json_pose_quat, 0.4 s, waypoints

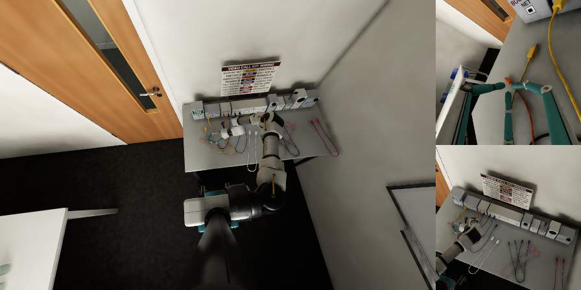R 551 6 43, 12 83 -55, -8 -54 -84, 16, tips 0 -15 198, 12 7 198, -12 7 198. Base. Camera 34 -17 1204, 36 -4 -93, -13 -99 0
{"arm": {"position": [0.551, 0.006, 0.043], "rotation": [0.474, -0.877, 0.064, -0.034], "gripper": 0.016, "thumb": [0.000, -0.015, 0.198], "index": [0.012, 0.007, 0.198], "middle": [-0.012, 0.007, 0.198]}, "base": [0.000, 0.000, 0.000]}

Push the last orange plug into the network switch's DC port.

{"arm": {"position": [0.557, 0.064, 0.024], "rotation": [0.419, -0.905, 0.070, -0.033], "gripper": 0.023, "thumb": [0.000, -0.018, 0.200], "index": [0.016, 0.009, 0.200], "middle": [-0.015, 0.009, 0.200]}}
